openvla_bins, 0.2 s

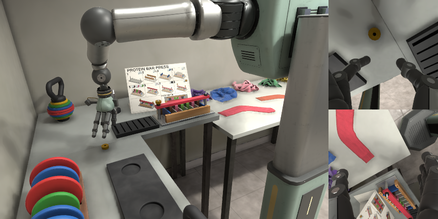R 492 -237 1229, 4 92 40, -8 40 -91, 126, tips 0 -76 145, 23 74 147, 0 74 147, -23 74 147. L -243 76 974, 6 91 40, 22 -40 89, 47, tips 0 33 145, 23 -103 129, 0 -31 147, -23 -103 129. Base. Camera 548, -4 -92 -39

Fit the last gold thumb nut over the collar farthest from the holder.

128 128 128 128 128 128 255 128 128 128 128 128 128 128 128 128 128 128 128 108 148 125 127 116 123 94 128 128 128 128 128 128 128 128 128 128 128 128 128 128 128
